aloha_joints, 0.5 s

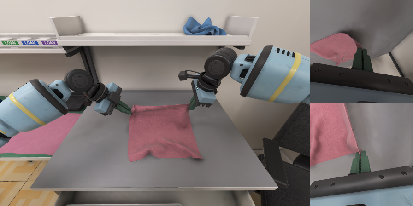R joints 134 32 -93 83 91 -75 -40, 657 -150 222, 28 17 -95, 96 -1 28, 2. L joints 110 35 -64 84 94 -69 109, 648 108 205, 21 -62 -76, 87 -24 43, 2. Torso joints 263. Base. Head 0 36. Camera 244 0 538, 81 0 -59, 0 -100 0
[1.917, 0.613, -1.114, 1.460, 1.638, -1.200, 1.906, 0.02, 2.347, 0.562, -1.625, 1.446, 1.586, -1.302, -0.692, 0.02, 0.263, 0.000, 0.000, 0.000, -0.001, 0.628]

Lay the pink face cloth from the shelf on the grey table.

[1.844, 0.706, -1.089, 1.649, 1.596, -1.100, 1.937, 0.01, 2.373, 0.674, -1.670, 1.716, 1.464, -1.224, -0.517, 0.00, 0.262, 0.000, 0.000, 0.000, -0.002, 0.629]
